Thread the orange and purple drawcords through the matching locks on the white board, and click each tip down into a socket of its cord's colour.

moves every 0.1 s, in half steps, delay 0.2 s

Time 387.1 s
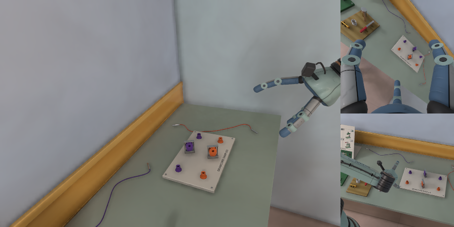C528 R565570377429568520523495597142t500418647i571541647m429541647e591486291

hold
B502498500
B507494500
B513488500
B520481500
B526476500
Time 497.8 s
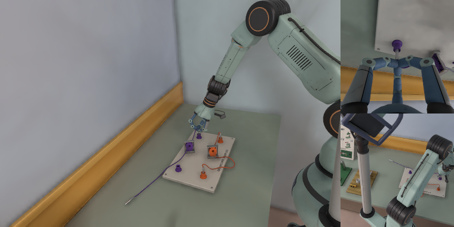C528 R521646483460591505445480419000t500494632i507505633m495504632e577519439

hold
hold
R500512498t500511491i484490486m515491486
R500508500t500502495i493495493m505496493
R500504500t500492500i504501499m494502499
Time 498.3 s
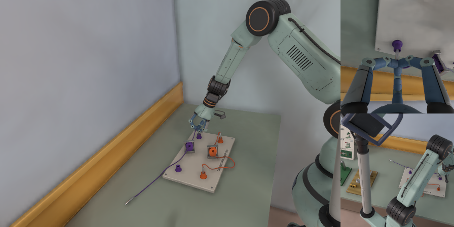C528 R521646483460591505445480419000t500494632i507505632m495504632e577519439

R500500502t500488501i508504501m490505501
R500498502t500488502i508505502m489506502
Ri507504501m492505502
Rt500498500i502501500m497502501
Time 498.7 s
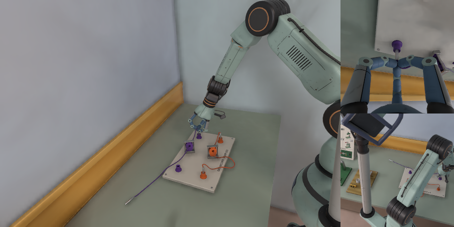C528 R521646483460591504445480419011t500486632i512507632m489506632e577519439

Rt500501500
R498496498500502500500m501500500
R495480495496510499500
R491466487492518500500
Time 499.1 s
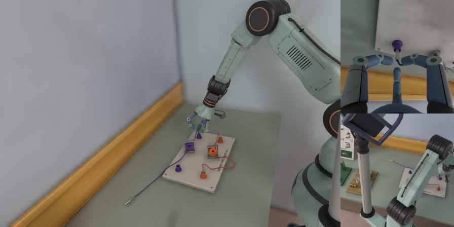C528 R521646483460591504445480419021t500482633i516509632m484509633e577519439

R481468477492520500500
R473478469492520500500
R470484465490520500500
R470484463490520500500
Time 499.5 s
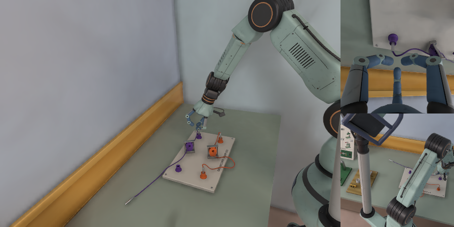C528 R518640480461592505435476428020t500482633i515509632m484509633e577514434

R468488464492518500500
R468494462492516500500
R467496460492518500500
R468494462494518499500
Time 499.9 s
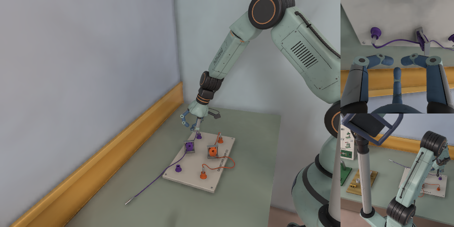C528 R512637471462592504425472440020t500482633i515509632m484509633e575513429

R468496462494516499500
R467498460492518500500
R468498462492518500500
R468496464492518500500
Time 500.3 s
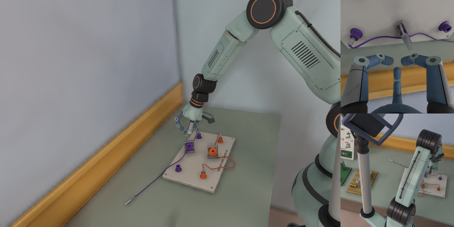C528 R505636463463593504418470452020t500482633i515509632m484509633e571512424

R468498464492520500500
R467500460492520500500
R467500460492520500500
R468500462492520500500
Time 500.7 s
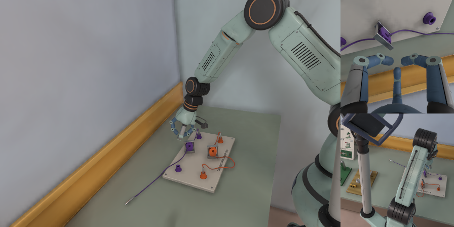C528 R498636454464593504411468467020t500482633i515509632m484509633e568512420

R468502462490520500500
R470502461490520500500
R467502460492522500500
R468502462492522500500
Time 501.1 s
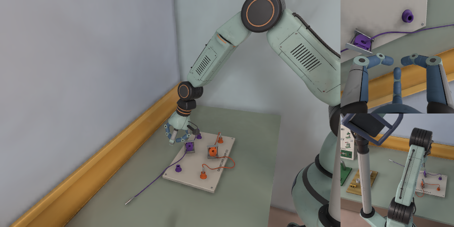C528 R491636445466594503407467483020t500482633i515509632m484509633e564513417

R468502462492522500500
R468502462492520500500
R467504460491520498500
R468504462491522498500
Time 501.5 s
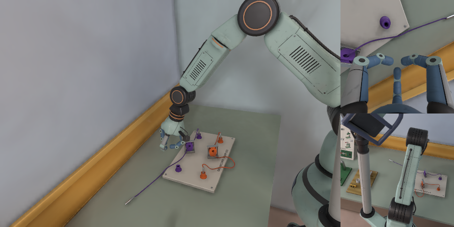C528 R484636437467594503406467500020t500482633i515509632m484509633e560515413

R467504460492522500500
R467504460492520500500
R470506461492520500500
R465506458492522500500
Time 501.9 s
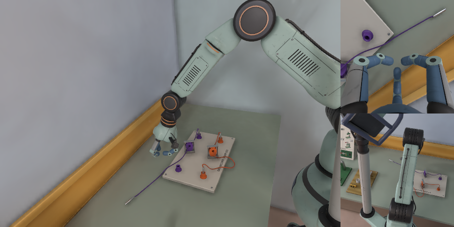C528 R477637428469595503407469518020t500482633i515509632m484509633e555517409

R454510444490530500500
R443514430487538498500
R438518425487538498500
R437520423487540498500
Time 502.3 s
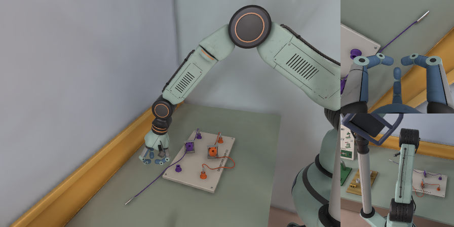C528 R468639417470595502412472538020t500482633i515509632m484509633e549522403

R443526430487538498500
R451530441487534498500
R468528462492526500500
R486524482496516501500
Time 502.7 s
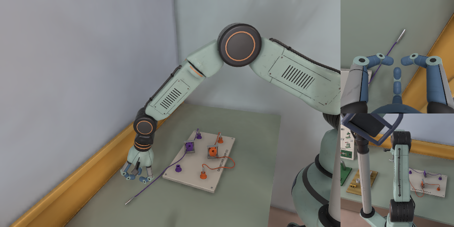C528 R455644401473596502427478564020t500482633i515509632m484509633e540533395

R497516495498508500500
R498508498
hold
R500502498498500500500
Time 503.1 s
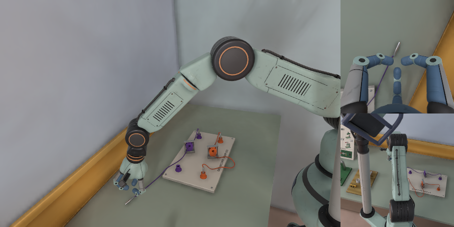C528 R452649397474597502434481573020t500482633i515509632m484509633e538536394

hold
hold
hold
R501510506500498490500
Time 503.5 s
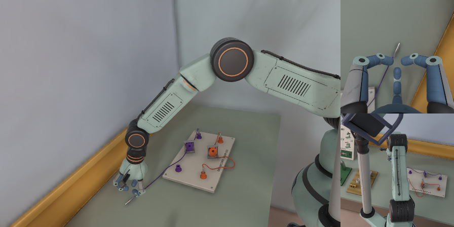C528 R452649397474596501434481573020t500482633i515509632m484509633e538536394

R503522514502494479500
R502534518500492471500
R504540518500492469500
R505542513499492476500
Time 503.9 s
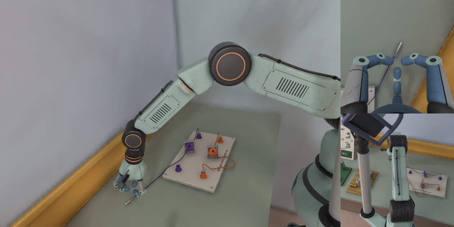C528 R452652398484599501431488571020t500482633i515509632m484509633e534545395

R504538507499496486500
R501530504501498494500
R500520502
hold
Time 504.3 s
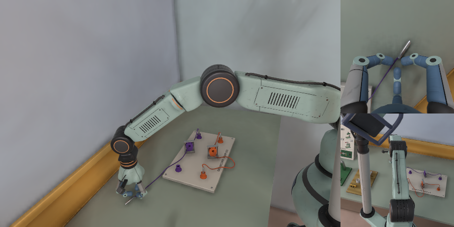C528 R454661401499600500426500568020t500482633i515509632m484509633e530557395

R500504500500500500500
Rm500499500
hold
Rt500504500i496498500m504497500
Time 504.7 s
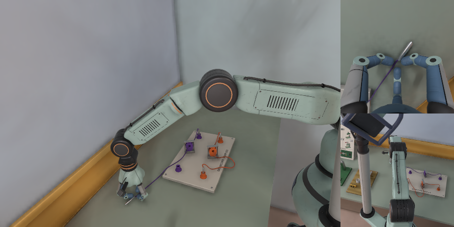C528 R454662401500600500426500567019t500483632i515509632m485509632e530558395

hold
Rt500504500i496498500m504498500
Rt500504500i496498500m504498500
Ri496498501m504498501
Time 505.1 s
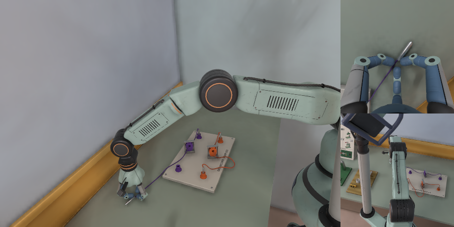C528 R454662401500600500426500567012t500486632i512507632m488507632e530558395

Rt500504501m504498501
Rt500504501i496498501m504498501
Rt500504500i496498500m504498500
Rt500505500i496497500m504498500
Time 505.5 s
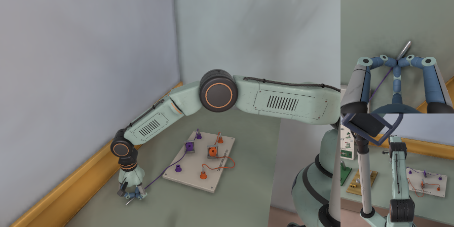C528 R453662401500600500426499567003t500491632i508505632m492504633e530558395

Rt500505500i495497500m505497500
Rt500501499m501499499
Rt500504497i495497496m505497496
Rt500510493i488493490m512493490
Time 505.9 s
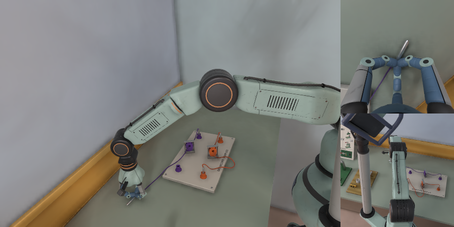C528 R454662401500600500426499567000t500492634i506504635m493504635e530557395

Rt500515489i483490484m518490484
Rt500516488i481489482m519489482
hold
hold
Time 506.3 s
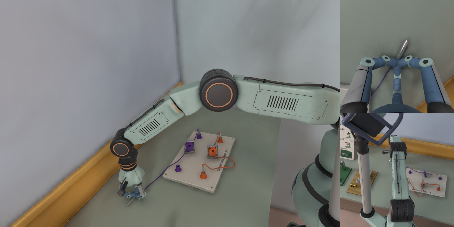C528 R453662401500600500426499567000t500493633i506504634m494504634e530558395

hold
hold
R500496500
R502482500502498500500
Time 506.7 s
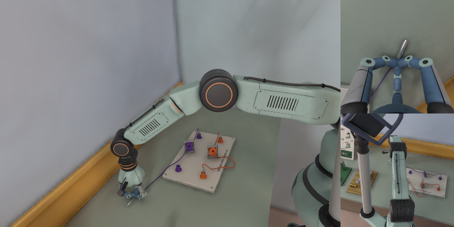C528 R453662401500600500426499567000t500493633i506504634m494504633e530558395

R505460503502494502500
R511444506503490505500
R528438517504482511500
R542438526505474515500
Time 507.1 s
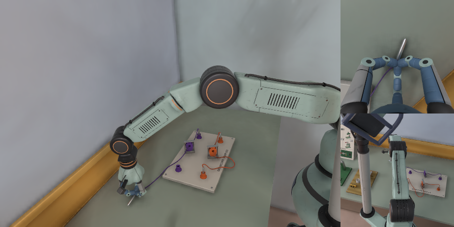C528 R454656402499600502424498565000t500493634i506505634m494504633e532550395

R553452532505472515500
R558464533508472517500
R560472535511472514500
R560478533514472509500
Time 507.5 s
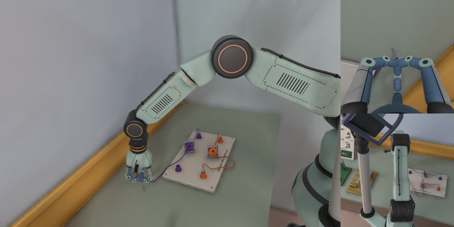C528 R464644408486599504414486549000t500493634i506505634m494504633e543528399

R558480535519472504500
R558482533523472501500
R553486530524474497500
R551488530527476492500
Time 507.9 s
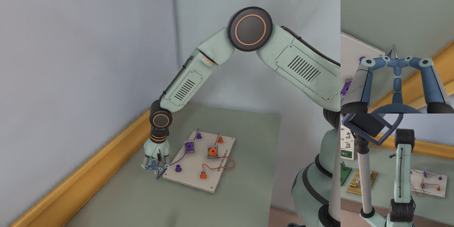C528 R476639416477597512407475527000t500493634i506505634m494504633e553517401

R549490529529480490500
R544492528527480490500
R533500520523482491500
R521506512517488492500
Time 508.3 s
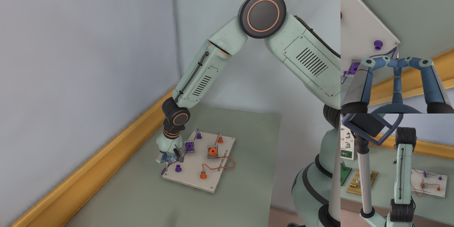C528 R488637423478594527403476505000t500493634i506505634m494504633e558512400

R511506506509494496500
hold
R502500502
hold
